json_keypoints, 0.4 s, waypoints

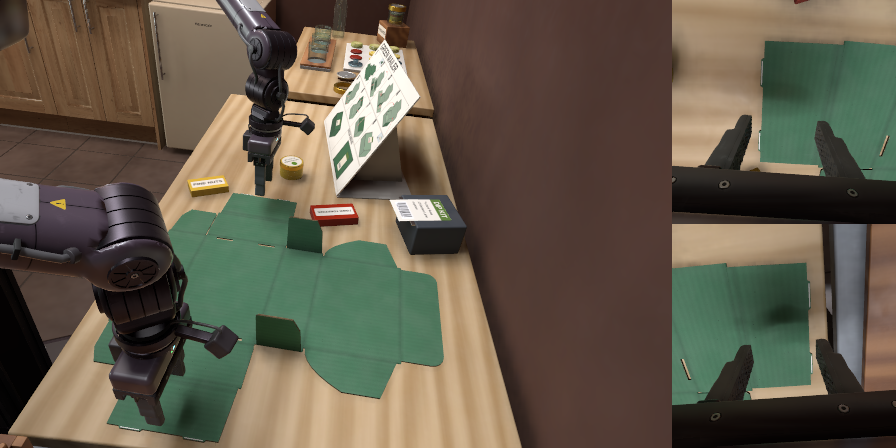R 463 -266 58, 0 6 -100, 0 -100 -6, 59. L 463 259 58, 0 -6 -100, 0 -100 6, 60. Base. Camera 664 -585 608, -3 80 -60, 99 11 11
{"right": {"points": [463.3, -272.9, 177.9, 463.1, -226.3, 60.5, 462.9, -305.0, 55.8]}, "left": {"points": [463.6, 266.8, 178.0, 463.5, 219.7, 60.7, 463.4, 299.1, 55.8]}, "base": [0.0, 0.0, 0.000]}

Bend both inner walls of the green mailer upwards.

{"right": {"points": [463.8, -272.0, 132.2, 463.7, -225.4, 14.8, 463.6, -304.1, 10.0]}, "left": {"points": [464.1, 265.6, 132.2, 464.0, 218.6, 14.9, 463.8, 297.9, 10.0]}}
